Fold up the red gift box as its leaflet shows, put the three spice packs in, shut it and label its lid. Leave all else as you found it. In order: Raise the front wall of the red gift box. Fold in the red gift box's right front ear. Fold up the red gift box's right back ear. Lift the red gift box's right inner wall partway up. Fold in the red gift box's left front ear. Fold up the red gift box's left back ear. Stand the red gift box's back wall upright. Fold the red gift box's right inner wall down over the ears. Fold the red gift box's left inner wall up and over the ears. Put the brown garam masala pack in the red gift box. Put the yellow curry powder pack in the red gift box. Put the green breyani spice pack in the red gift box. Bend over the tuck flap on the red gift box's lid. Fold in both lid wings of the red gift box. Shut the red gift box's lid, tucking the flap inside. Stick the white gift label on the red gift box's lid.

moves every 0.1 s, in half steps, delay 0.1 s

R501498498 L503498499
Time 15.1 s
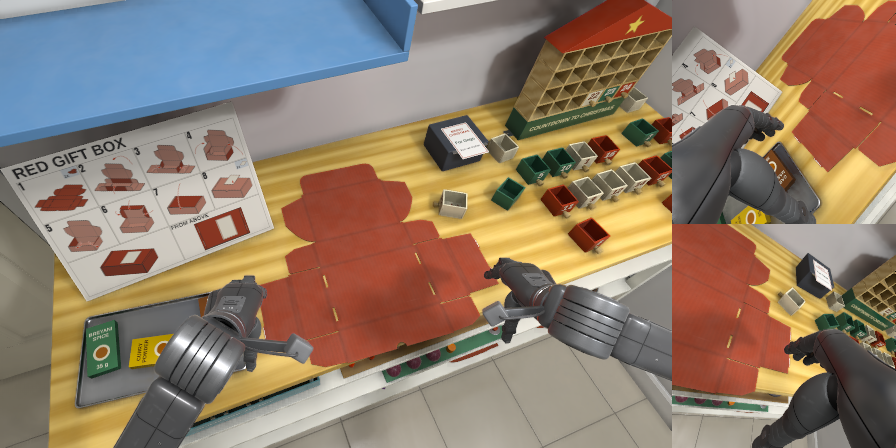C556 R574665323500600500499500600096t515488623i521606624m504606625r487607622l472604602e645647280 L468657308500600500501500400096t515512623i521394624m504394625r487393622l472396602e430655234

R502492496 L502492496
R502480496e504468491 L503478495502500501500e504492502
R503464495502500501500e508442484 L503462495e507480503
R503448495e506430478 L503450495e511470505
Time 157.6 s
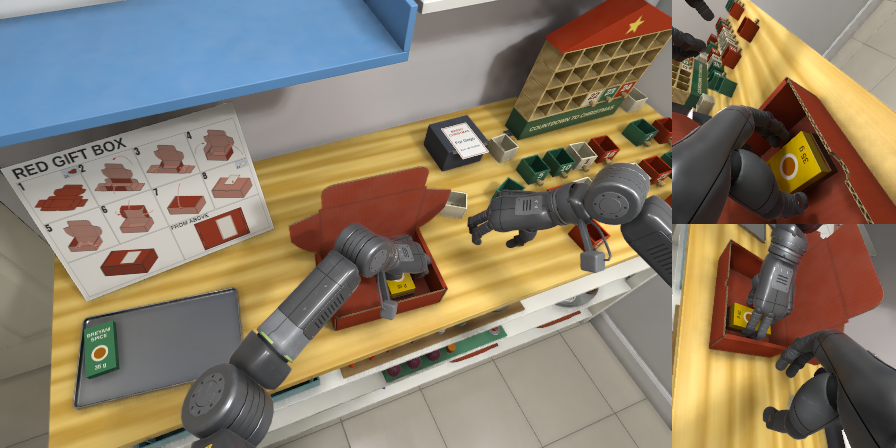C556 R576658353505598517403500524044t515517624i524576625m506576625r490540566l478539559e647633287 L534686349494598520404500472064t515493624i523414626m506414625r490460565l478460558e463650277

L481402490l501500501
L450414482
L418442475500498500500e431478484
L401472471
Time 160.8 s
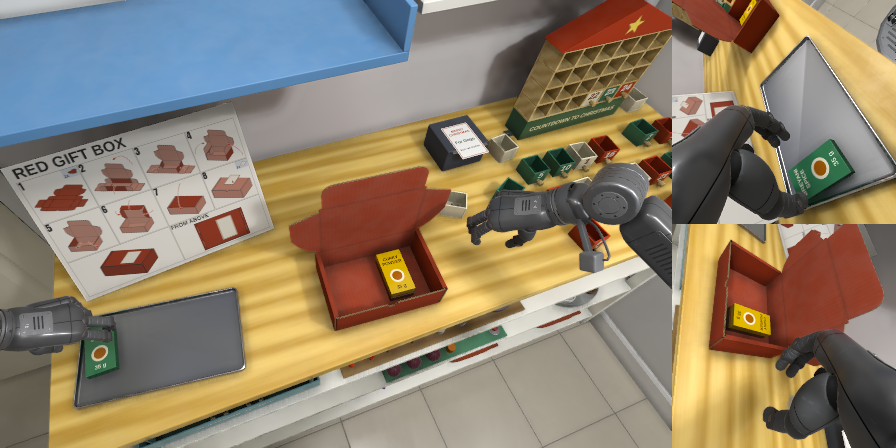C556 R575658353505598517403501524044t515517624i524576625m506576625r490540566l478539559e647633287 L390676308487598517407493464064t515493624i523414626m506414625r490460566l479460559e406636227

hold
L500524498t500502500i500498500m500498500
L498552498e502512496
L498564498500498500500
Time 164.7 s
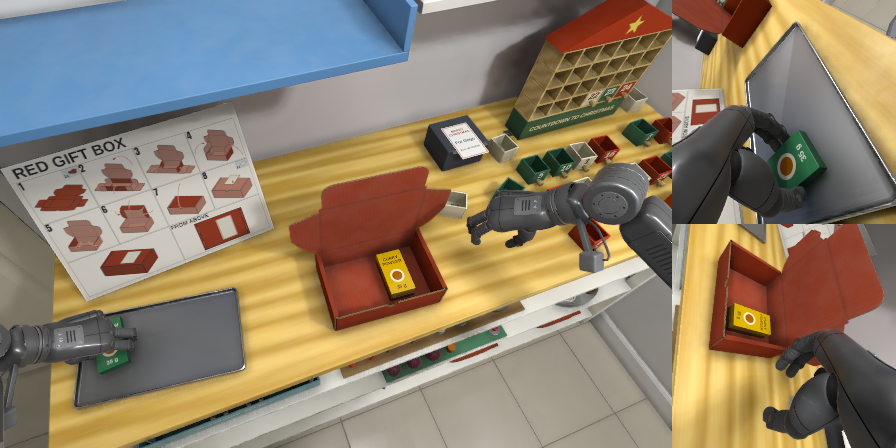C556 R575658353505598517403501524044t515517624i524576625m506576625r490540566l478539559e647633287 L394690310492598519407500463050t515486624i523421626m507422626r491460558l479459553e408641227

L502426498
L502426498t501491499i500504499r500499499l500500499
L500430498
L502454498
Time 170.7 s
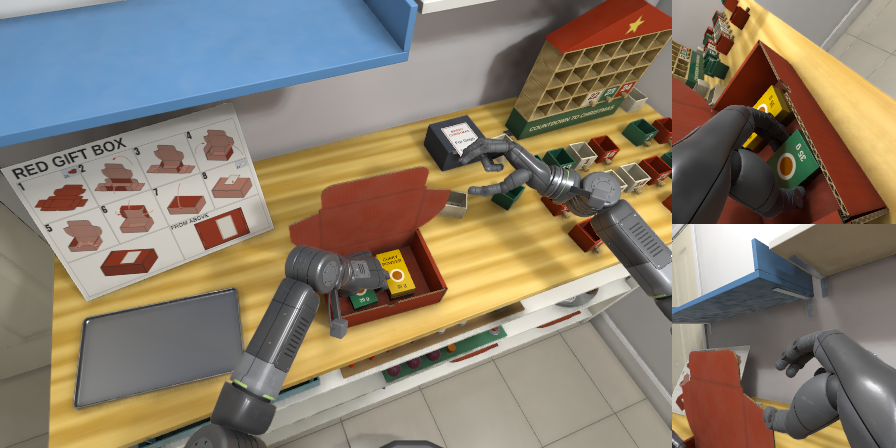C556 R563642378408538491466434568044t515517624i524576625m506576625r490540566l478539559e656659304 L515694343494598520404500472050t515486624i524421625m507422625r490457556l478458551e464657259

R435496482e481500515 L499500498506500500500i500499500m500499500
R438496485 L499500496511500499500t500501500i500498500m500498500
R442498484 L500500494513502497500t500502500i500497500m500497500
R446496485 L499502496513502497500t500503500i500497500m500497500
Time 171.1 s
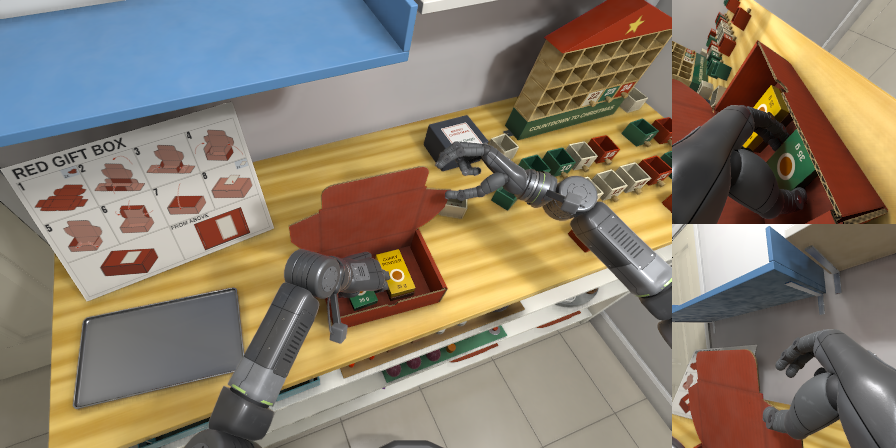C556 R551642375408538490466434568044t515517624i524576625m506576625r490540566l478539559e653659307 L514694343494597525404502472054t515488624i524419625m507420625r490457556l478458551e463658257

R450496486500502500500 L499506498t500505500i500494500m500494500r500502504l500501503
R452498486 L499510498t500504500i500493500
R452500486 L499516498i500497500r500502507l501502506
R455498489 L496520499t500503500i500501500r500500504
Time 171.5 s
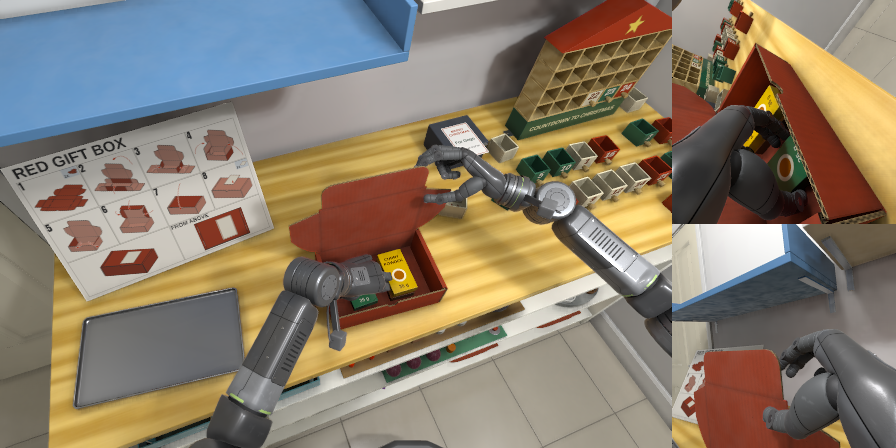C556 R540642372408537491467434568044t515517624i524576625m506576625r490540566l478539559e647659310 L515695342495595530404504473062t515491624i524413625m507414625r490459560l478460555e462660255

R469498491 L496522499t500503501r500500504l500500503
Ll500500502
Lt501503501r500500502
hold
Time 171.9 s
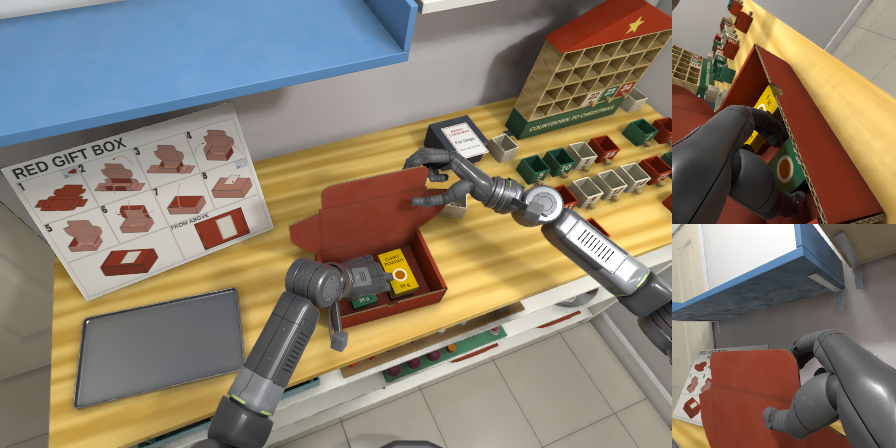C556 R536642371408537491467434568044t515517624i524576625m506576625r490540566l478539559e645659311 L515695342495595530404503472063t514492625i523414625m507414625r490459564l478461558e462660255

Li501501501r500501501l501500501
Lr500501501
Lt502503500
R495500505 L492522500498500499500
R492502506 Lt501502500i501500500m500501500
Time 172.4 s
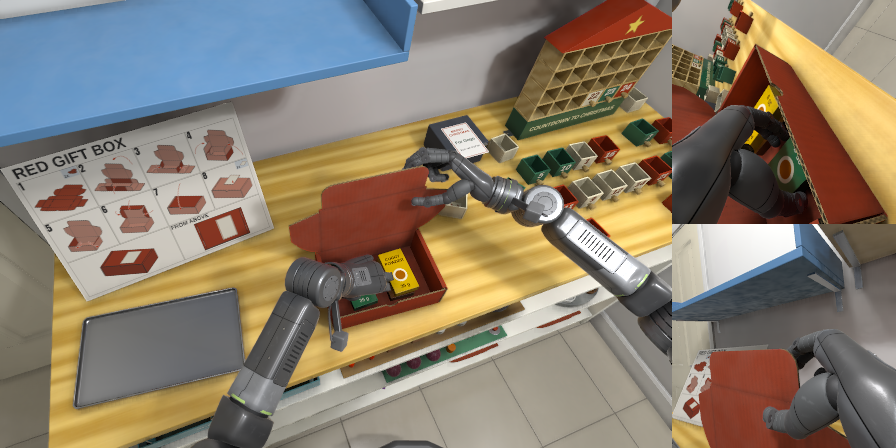C556 R536642371408537491467434568044t515517624i524576625m506576625r490540566l478539559e645659311 L515695342495595530404504473063t514492625i523415626m507414625r490460566l479461559e462660255

Lt501496500i500502500m500503500r500500499l500500499
Lt501494500r500500497l500500497
R498498501 Lt501495500i500503500
L494522498t501497500i500503500r500500497l500500498
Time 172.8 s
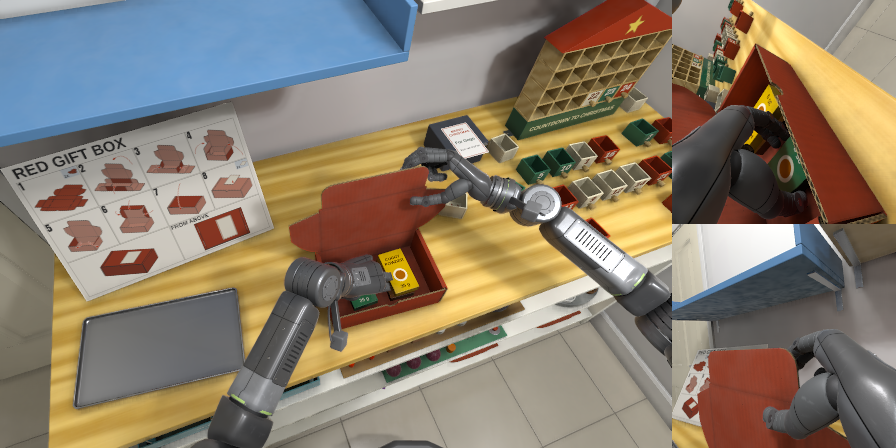C556 R536642372408537491467434568044t515517624i524576625m506576625r490540566l478539559e645659312 L515695342495595530404504472061t514491624i523413626m507417625r490460564l479461557e462660255

R498498501502498501500 Lt501498500i500503500m500499500r500499498l500499498
R496498499515496500500e487514496 Lt501499500i500502500l500500499
R497498497527494501500 Lt501500500m500498500r500500501l500500501
R497496497534492503500
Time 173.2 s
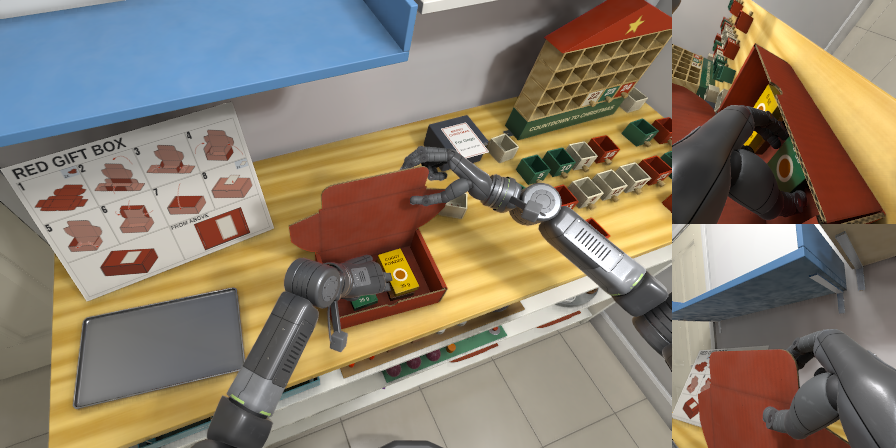C556 R536642372408538492466430563044t515517624i524576625m506576625r490540566l478539559e642662311 L515695342495595530404504472061t514491624i523413625m507416625r490459561l479460555e462660255

R497496497536490504500 Lr500500502
R495498495535490502500 Ll501500501
R495498495535492502500 Ll501500501
R496498493535492501500 Lr500500501
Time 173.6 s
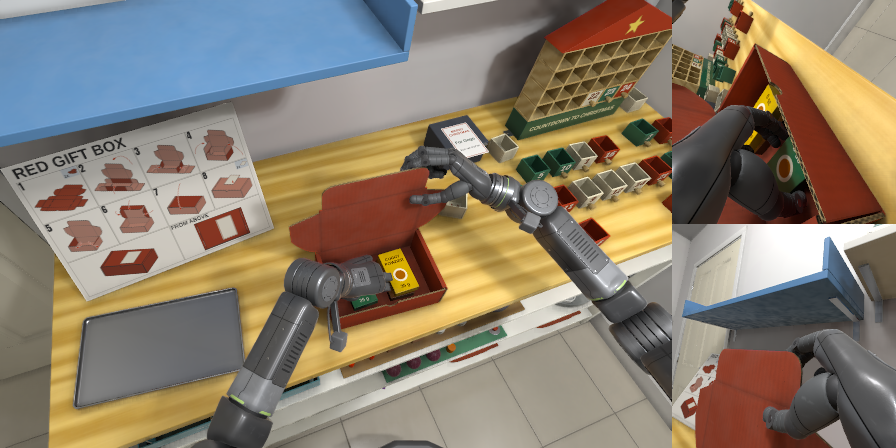C556 R535641371407538496464416540044t515517624i524576625m506576625r490540566l478539559e634668309 L515695342495595530404504472062t514491624i523413625m507415625r490459563l479460557e462660255

R496498491535490501500e479506502 Ll500500501
R496498491535490500500 Lt501500501
R496498491537490500500
R496500491534492499500t498501500
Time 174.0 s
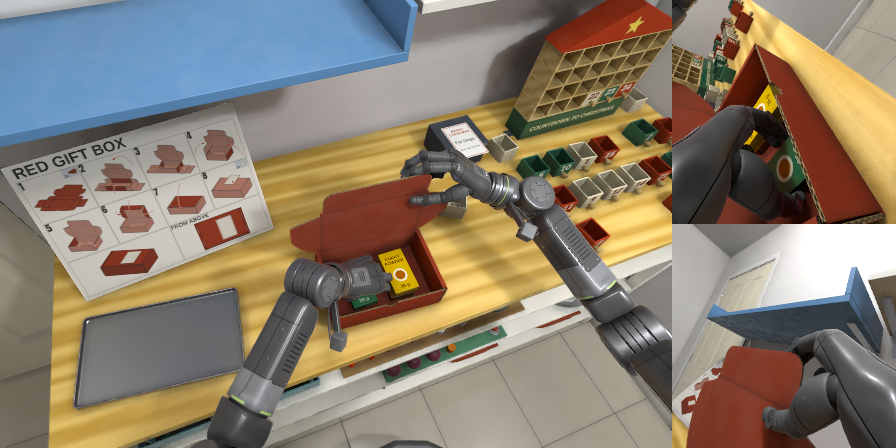C556 R535641369407538499463408515045t517516625i524576625m506576625r490540566l478539559e630670309 L515695342495595530404504472062t514491624i523413625m507415625r490459564l479460558e462660255

R496502493531492500500t496501500 Lt501500500
R494504492530492498500t495502499 Lr500500501
R493504494530492498500t493502499
R493504494532494498500t492502499i501499500
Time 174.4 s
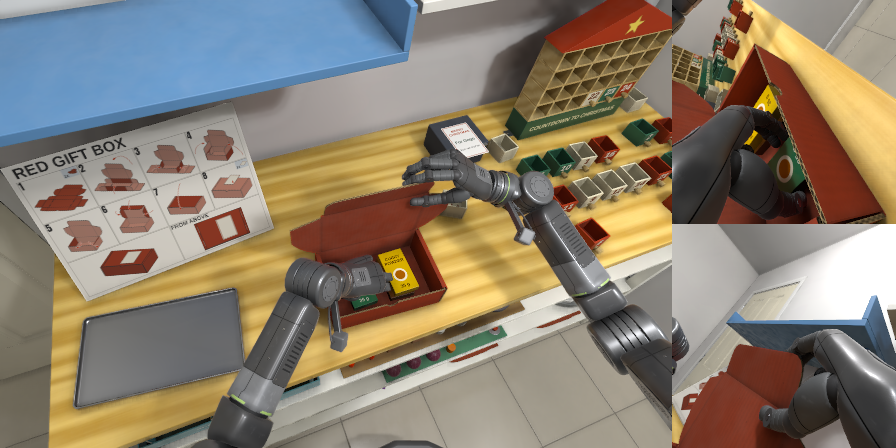C556 R536641367407537502463407493045t520517624i523577625m506576625r490540566l478539559e627669310 L515695342495595530404504472062t514491624i523414625m507415625r491459565l479460558e462660255

R493506494532494498500t491502499
R493506494532492497500t490501499
R493508494532492497500t489501499
R493510494532494497500t488501500i502499500
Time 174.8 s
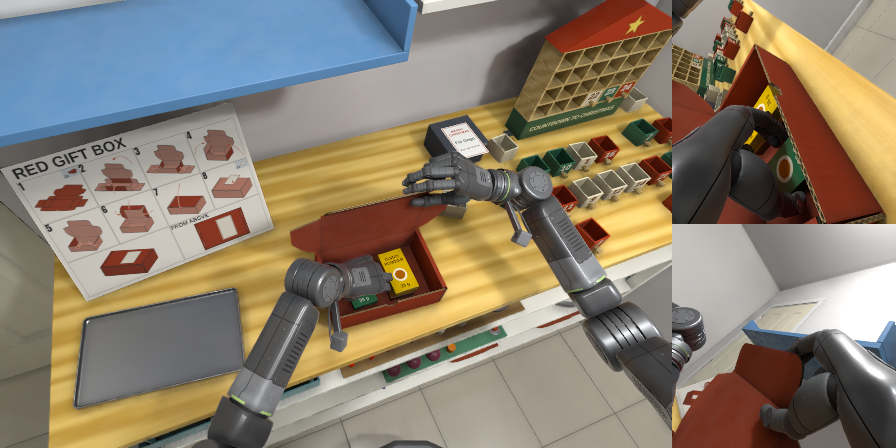C556 R536642365407537505464411472044t520518624i523577625m506576625r490540566l478539559e625668311 L515695342495595530404504472062t514491624i523414625m507415625r491459565l479460558e462660255

R493512494530494496500t487500500
R493514494533492495500t487499500
R495520495528494495500
R505530497511498497500t489497499e511502497
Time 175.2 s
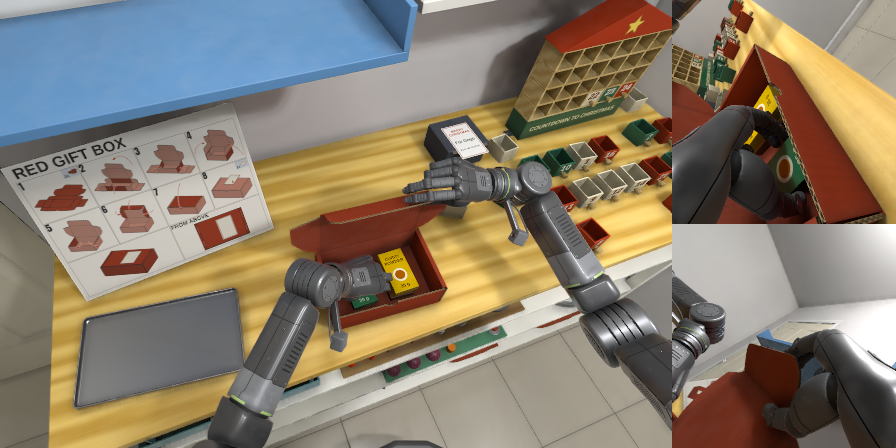C556 R536643364407537508464420452040t516521624i523575625m506576625r490540566l478539559e624667312 L515695342495595530404504472062t514491624i523414625m507415625r491459565l479460558e462660255

R514538502492502498500t490495499
R515540504480506498500t492491500i502499500
R512538503473508501500t495490500i502495500
R508536502471508500500t497490501i501492500
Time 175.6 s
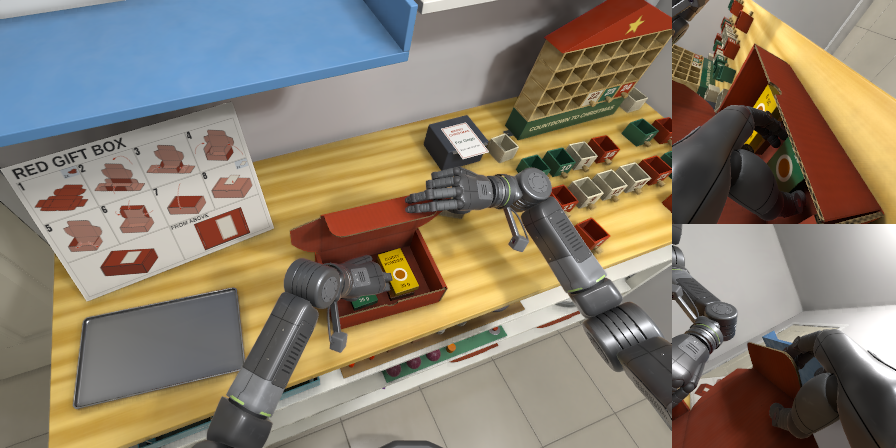C556 R538649363407537508463417458044t509521623i525583626m506576625r490540566l478539559e627671309 L515695342495595530404504472062t514490624i523412625m507415625r491459565l479460558e462660255

R504534501469508500500t502498501i499498500
R502534501469508500500t507508500i498497499m500496499r500500499
R500534500471506500500t508515498i497495499m500491498r500500497l501500497
R498528501480504498500t505510499i498495500m500489499
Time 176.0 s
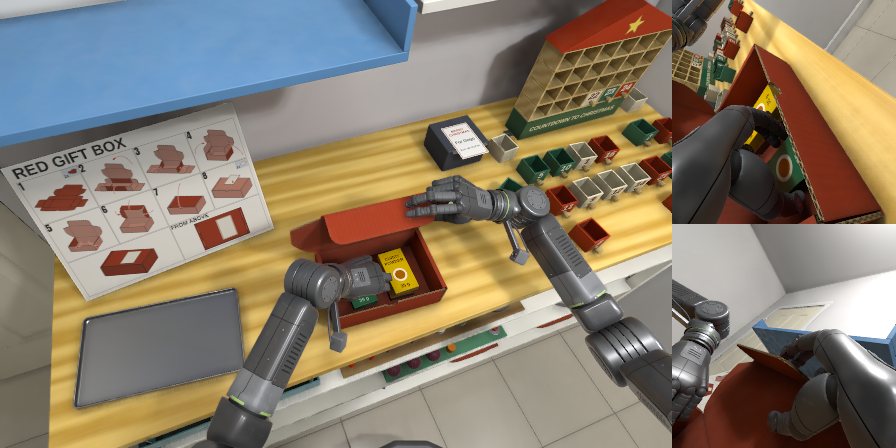C556 R539653363407536505463410475052t510518624i525585626m506583626r490540566l478539559e628674305 L515695342495595530404504472062t514491624i523413625m507415625r491459565l479460558e462660255

R501524504487504496500t502504500i499497500r500500497l501500498
R523510506480504497500r500500497l500500498
R547496509468508497500l500500498e552496485
R564486518462510494500i500498500r500501498l500501498
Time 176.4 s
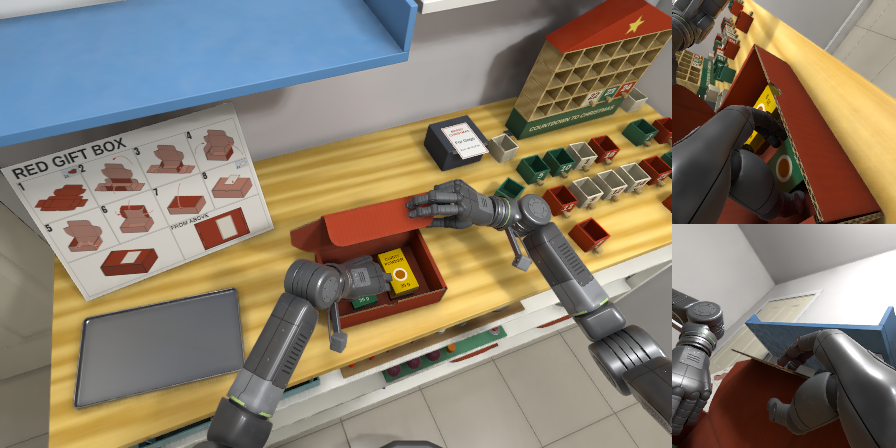C556 R542654362407537503463408489043t515527624i524582625m506586627r490540562l479540556e634676301 L515695342495595530404504472062t513490624i522412625m507415625r491459565l479460558e462660255

R565484527461512489500r499501498
R561488536463514485500t500490501i500494500m500491498r500500502l500499502
R555490540466514482500m500491498l500499502
R551486541468514481500m500499500r500500502
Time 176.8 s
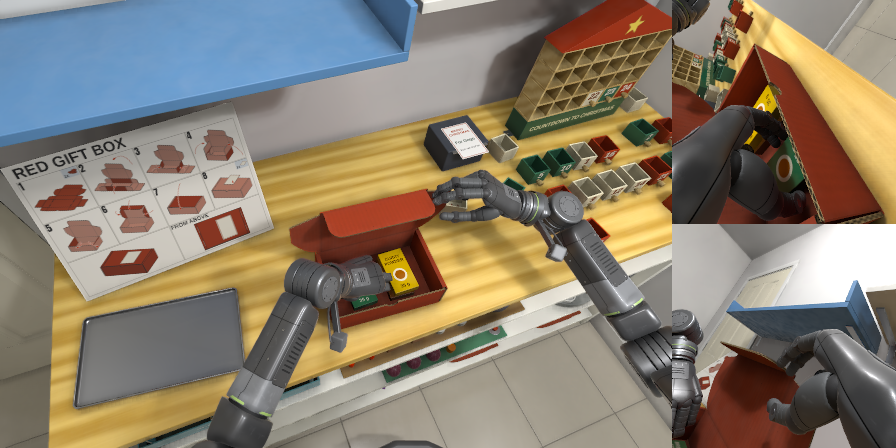C556 R555652367410545501456412516040t515522624i524578625m506575625r490541562l479540555e646670302 L515695342495595530404504472062t514491624i523413625m507415625r491459565l479460558e462660255

R548484543468514481500i500499500m500501500r500500502l500500502
R546486542468512481500m500502500e548442520
R543486539472512482500r500500502l500500502e543442518
R526492526482508489500r500500502l500500502
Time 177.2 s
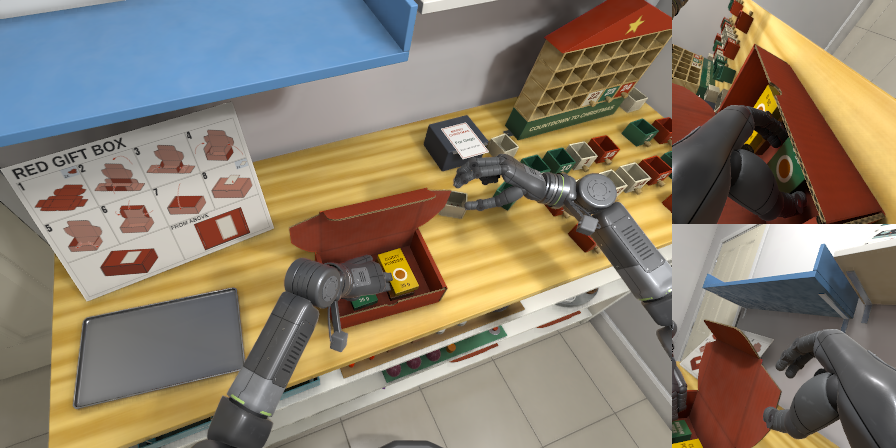C556 R566649375417556497447425539044t515517625i524576625m506576625r490540564l478540558e656658306 L515695342495595530404504472062t514491624i523413625m507415625r491459565l479460558e462660255

R507496510
hold
hold
R494504507500514492500t500498500i500503500m500503500 L494478498
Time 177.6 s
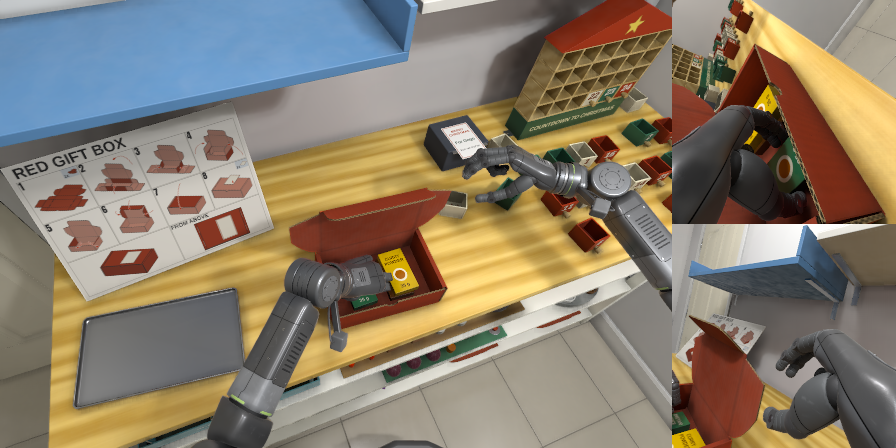C556 R568648377419558496446428544044t515517625i524576625m506576625r490540566l478540559e657657306 L515695342495595530404504472062t514491624i523413625m507415625r491459565l479460558e462660255

R490508512500528485500t500495500i500505500m500505500 L495434495498496501500
R490508512500536484500 L501398488500488500500t501501500i501500500m500499500r500500501l500500501e476458510
R491506510502536486500 L501398475499480502500
R494502507502532486500 L488424470499476498500
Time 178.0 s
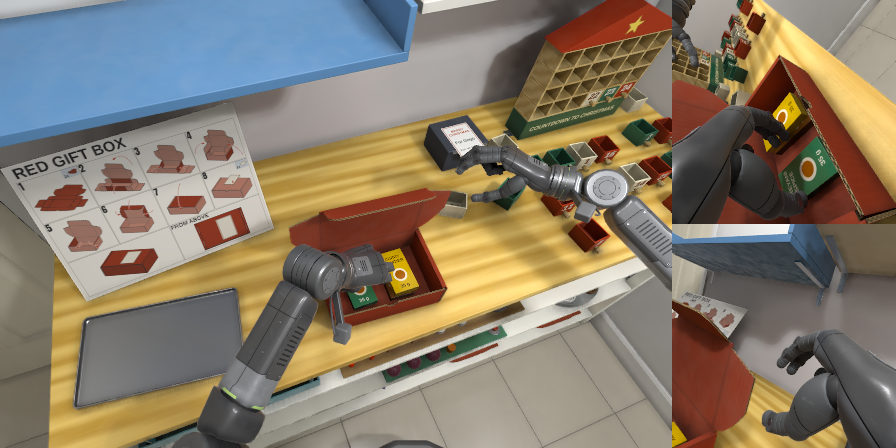C556 R567651382427567513450434556053t515513625i524581625m506581625r490540566l478540559e664650305 L514679340492596528406502465063t515492624i524414625m507414625r491459566l479460559e458653256

R493504509501530488500 L473450472500474494500
R493504509501526490500 L463470475500474492500
R492504506501522490500 L462480479501476490500
R492504506501522490500 L464488480501478488500
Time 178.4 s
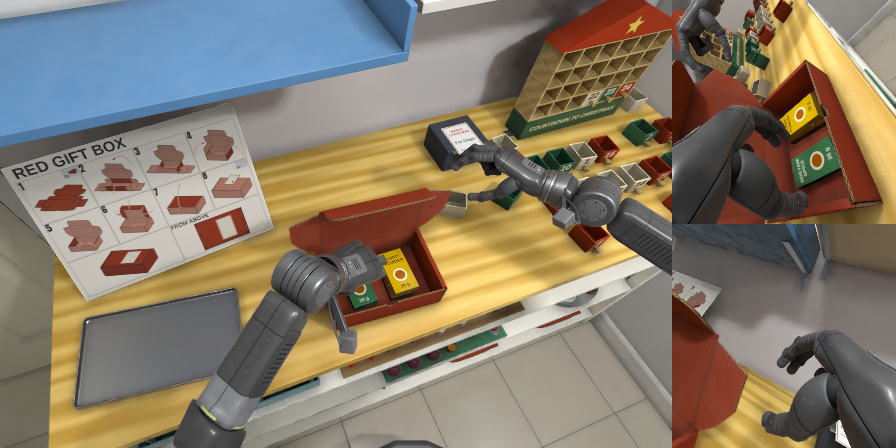C556 R566652384436572526456437564054t515513625i524581625m506581625r490540566l478540559e667642306 L508671335492596527415507448063t515492624i524414625m507414625r491459566l479460559e452652250

R492504508501524490500 L462490479501478488500
R491506510501530488500 L455488477502474486500
R490506514502534486500 L448488477503470482500
R487506515502536486500 L445488482503470480500
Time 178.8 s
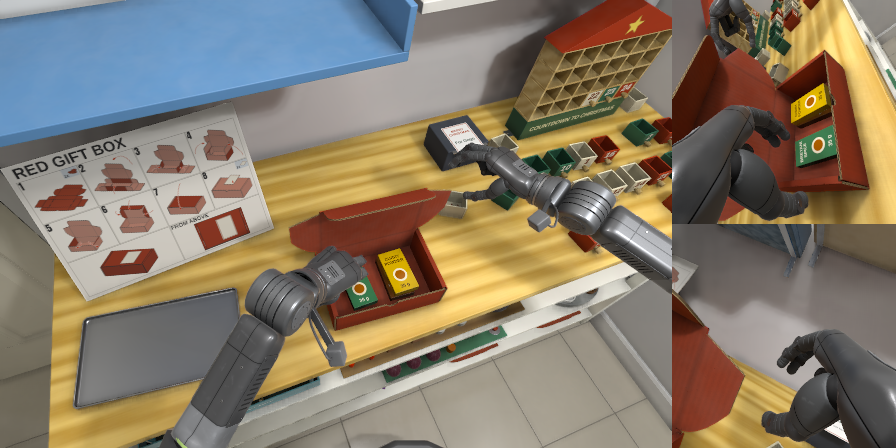C556 R565654387449577538464440572054t515513625i524581625m506581625r490540566l478540559e661651307 L499669331497596527427517434063t515492624i524414625m507414625r491459566l479460559e447654240

R478506511502536486500 L446488487502470480500
R460508501501530490500 L448488492502470478500
R452508495500522494500 L450490494502470478500
R466504495 L451490497504470478500
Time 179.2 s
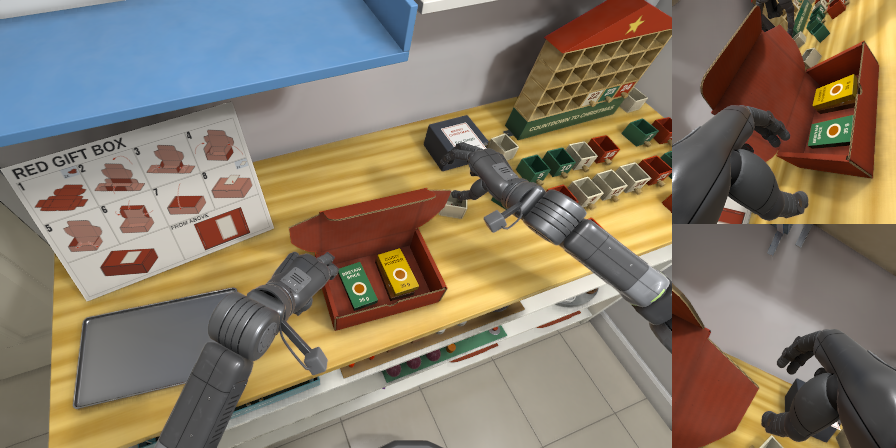C556 R558656388463580547476443578054t515513625i524581625m506581625r490540566l478540559e646661310 L489667329507596529447528420063t515492624i524414625m507414625r491459566l479460559e443655230

L453490497504470478500
L455490498504470478500
L454490500502470478500
L453490504504470478500
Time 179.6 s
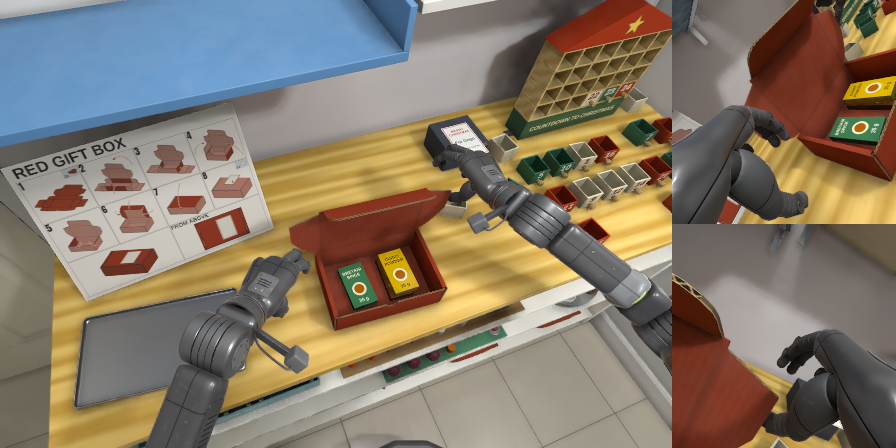C556 R557656388464580548477443579054t515513625i524581625m506581625r490540566l478540559e644661310 L479665330515593534471537412063t515492624i524414625m507414625r491459566l479460559e442656223

L454488510505470481500
L460486524509468484500
L469482545511468489500
L479480567514468496500
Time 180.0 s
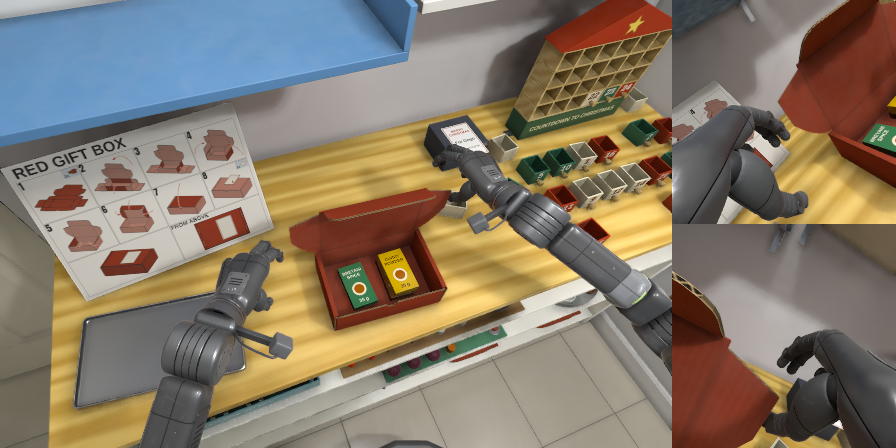C556 R557657388464580548477443579054t515513625i524581625m506581625r490540566l478540559e644661310 L470662335518589542496544410063t515492624i524414625m507414625r491459566l479460559e444659223

L485476583516466500500
L489474590518466503500
L498476589516468502500
L523482579515476498500
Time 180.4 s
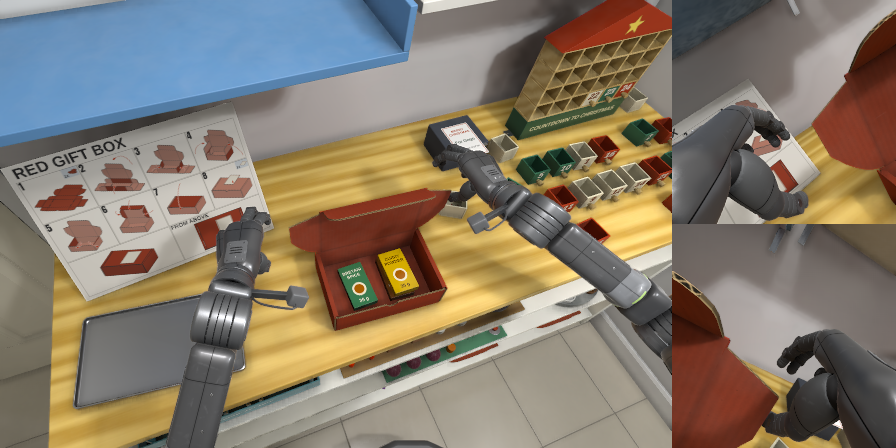C556 R557657388464580548477443579054t515513625i524581625m506581625r490540566l478540559e644661310 L467658354507583555516553417063t515492624i524414625m507414625r491459566l479460559e453664238

L543490562511484497500
L533494532507492498500
L512496508
hold
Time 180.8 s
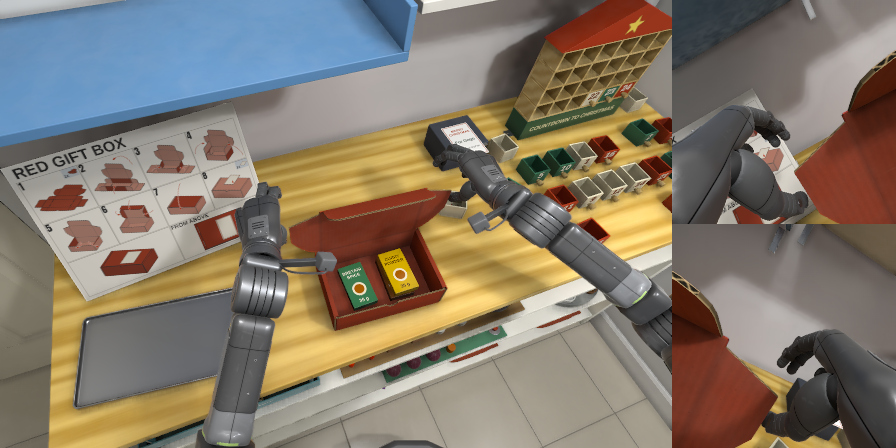C556 R557657388464580548477443579054t515513625i524581625m506581625r490540566l478540559e645661310 L473656363504580560524557421063t515492624i524414625m507414625r491459566l479460559e461667246

hold
L501498498
hold
hold
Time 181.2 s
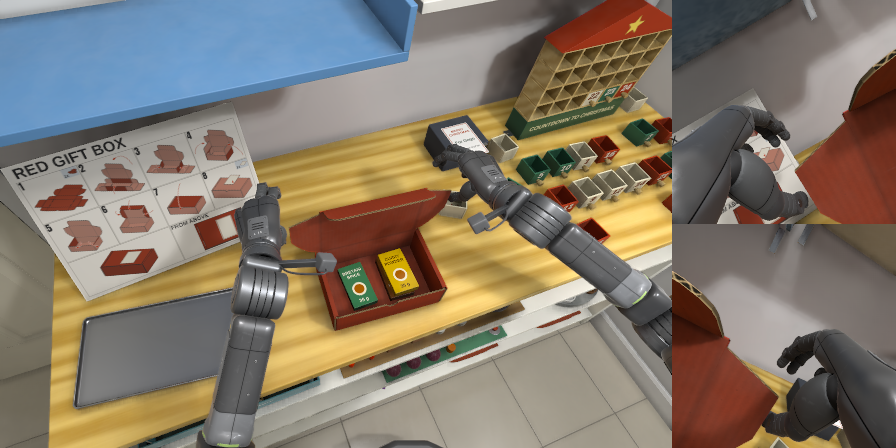C556 R557657388464580548477443579054t515513625i524581625m506581625r490540566l478540559e645661310 L473656363504580560523557421063t515492624i524414625m507414625r491459566l479460559e461667246

R504496495 L501498498
hold
hold
hold
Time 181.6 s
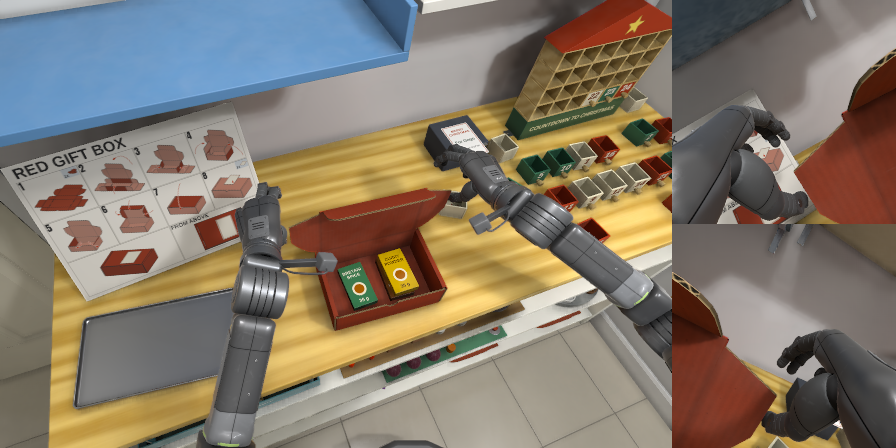C556 R557656388464580548477443579054t515513625i524581625m506581625r490540566l478540559e645661310 L473656363504580560523557421063t515492624i524414625m507414625r491459566l479460559e461667246

R493498496e497496503 L507498498t500496500i500503500m500503500
R485498494 L515498498i500502500m500501500
R483498493 L516498500t500492500i499504500m500504499r500500498l500500499
R487498494 L513498499t500499500i500501500m500501500r499500500l500501500
R493496490 L510496494t501496500i500503500m500503500r499500500
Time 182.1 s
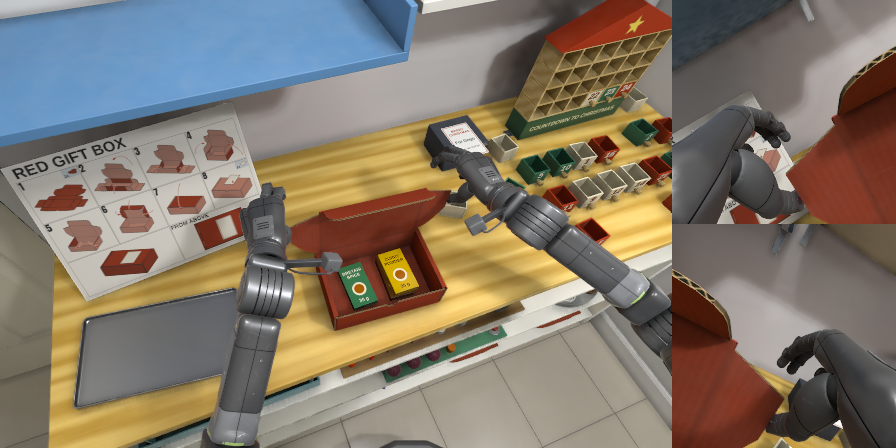C556 R555657387464580548477443579054t513513624i524581625m506581625r490540566l478540559e643661311 L475657363504580560523557421055t514487624i524417625m507417625r490459565l479460559e463668247

R497496482t503499500 L510498488t502501500i500501500m500501500
R498498479t505499500 L509498482500498500500i500501500
R498498477 L512498480t505502501
R497498474t507500500 L516498480t506502501
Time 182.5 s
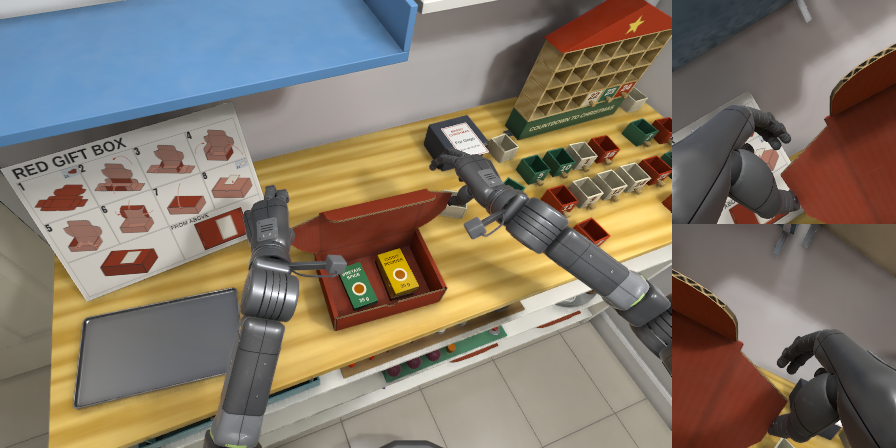C556 R555657385464580548476443579054t511512624i524581625m506581625r490540566l478540559e644662310 L477656361503580560523557421053t511487624i524418625m507419625r490460566l478461559e463669245

R495500472 L518500480501500498500
R490500468499498504500t508500500 L524500480501502496500t509501501
R484500467498494508500t509500501 L531500480502504492500
R479500465496492507500t510500501 L536500483501506490500t511500500
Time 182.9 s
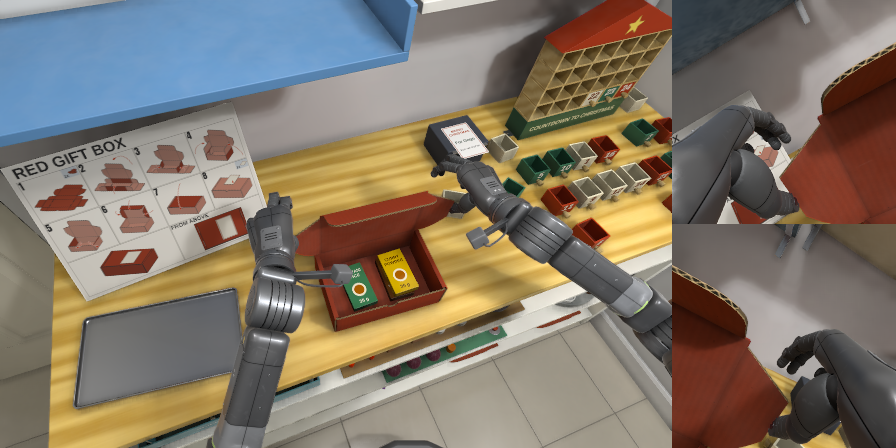C556 R554657380463580547476443578054t511512624i524581625m506581625r490540566l478540559e646663308 L480656357505580560523557421055t510489624i524418625m507418625r490460566l478461559e463671242

R476502468494492507500t509500501 L537502487499508489500t511499500
R477504473492490508500t507500500 L534504491499510489500
R477504477492488508500t504500500 L531504492497512489500
R479502479492488508500 L529504494497512489500t503499500
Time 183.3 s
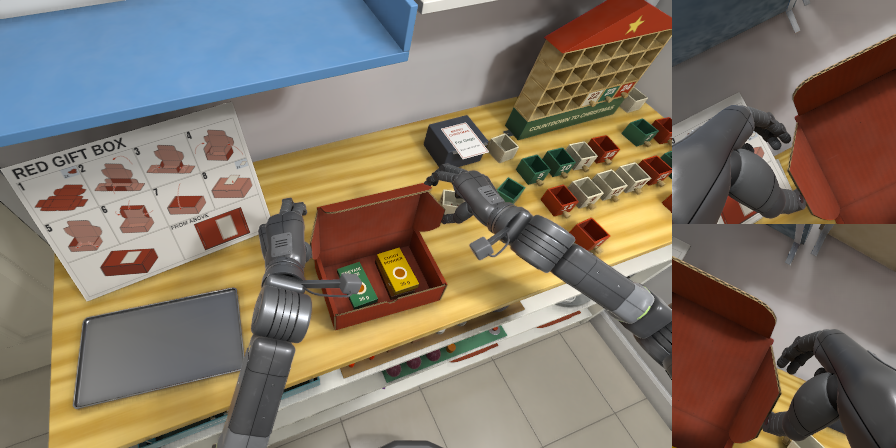C556 R550657373456580540473445579054t519513624i524581625m506581625r490540566l478540559e646664307 L487657354514580559522555420055t519489624i524418625m507418625r490460566l478461559e463672242

R477500479490488507500t501500500 L528502495495512488500t502499500
R478500481490488506500t500499500 L528500497494512490500t501499500
R479498486493490504500 L525498501496510493500t500499500
R488498492t500499500 Lt500499500
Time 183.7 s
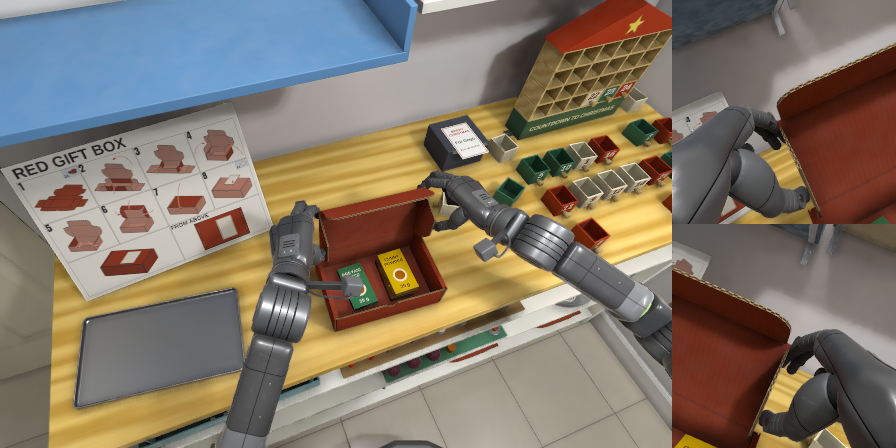C556 R545658370449580531468449580054t517512624i524581625m506581625r490540566l478540559e645663308 L493658354525581554518551416055t518488624i524418625m507418625r490460566l478461559e463671243

L507496498501502498500
Rt501500500
R499498496 Lt501498500
L499498498
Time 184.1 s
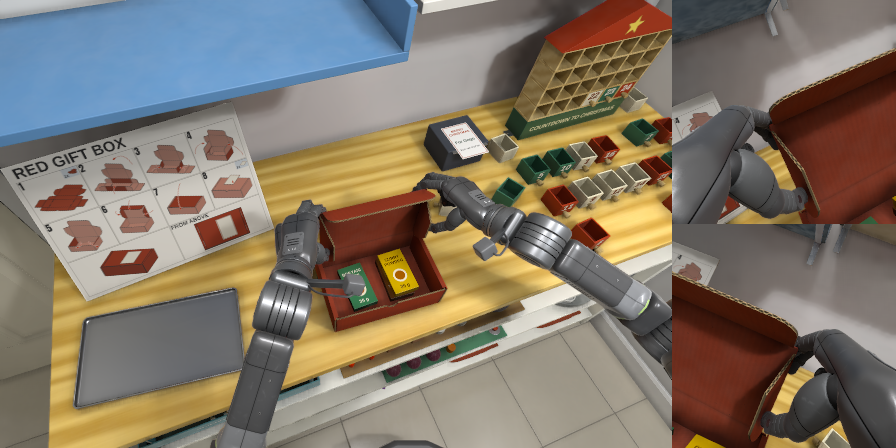C556 R544658369448580529468450580055t516512624i524581625m506581625r490540566l478540559e645663308 L494658354527580553517550415055t516488624i524418625m507418625r490460566l478461559e463671243

R497500497495498503500t500505500m500495500 L500500500499500498500
R492502498490496507500 L501500502498500493500
R490504499487496511500t500505500m500495500e503496505 L503502503494502490500
R488508497484494512500t501505500m500495500e503496503 L503502503495502488500i500501500e496494507
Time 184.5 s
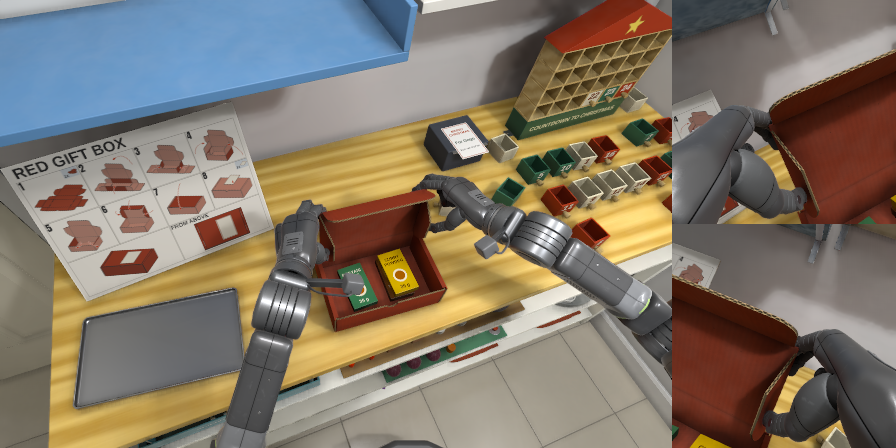C556 R543658369445580525468452582050t513514624i523582625m506577625r490540566l478540559e645663309 L494658354529580552518549415054t515488624i524418625m507418625r490460566l478461559e463671244

R489512495484494512500 L505504504494502490500
R489512495484494512500t502504500i500499500m500496500 L505504505494502490500
R487514494484494512500t502504500m500496500 L503504505494502490500
R489514495484494512500t502504500m500496500 L503504505495502488500
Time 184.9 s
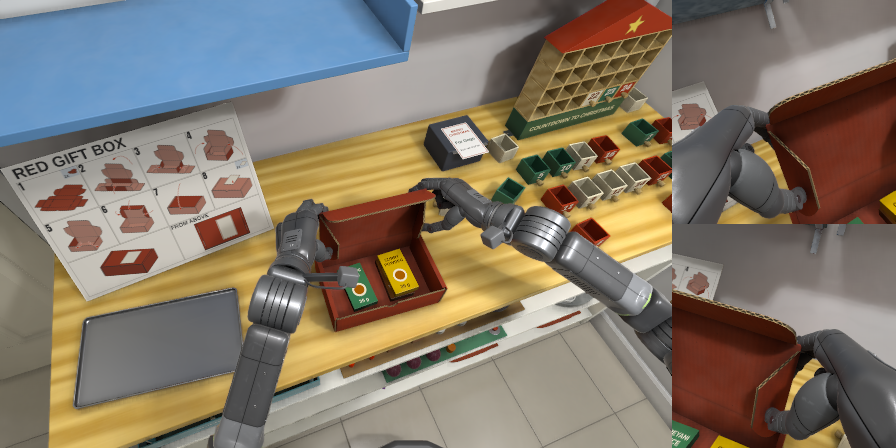C556 R542660368437576514468459586044t513519624i523582625m506572625r490540566l478540559e646663309 L496659355536580548520543412054t515487624i524419625m507418625r490460566l478461559e463670245

R487514494484494512500t502503500m500496500 L503504505495502488500t502499501
R488514499484494512500t501497500m500496500 L503504505496502491500
R487514501487494511500m500496500 L503504503496502491500
R487514501486494513500m500496500 L503504503494502490500t501500500
